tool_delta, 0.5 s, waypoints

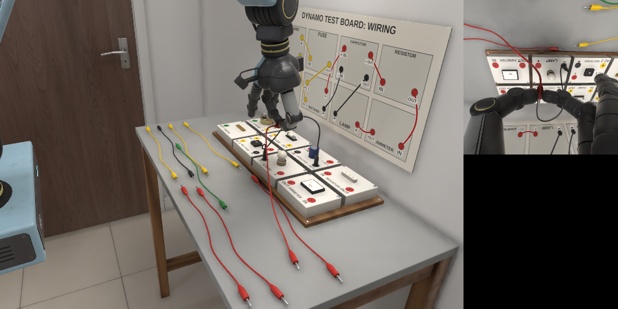R 121 322 792, 15 98 13, -39 -6 92, 4, tips 0 -16 159, 30 103 173, 0 11 161, -30 99 174. Camera 503, 0 46 89, 100 0 0

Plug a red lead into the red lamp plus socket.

R542512521500560473496t500510493i500495503m500483490r500496502
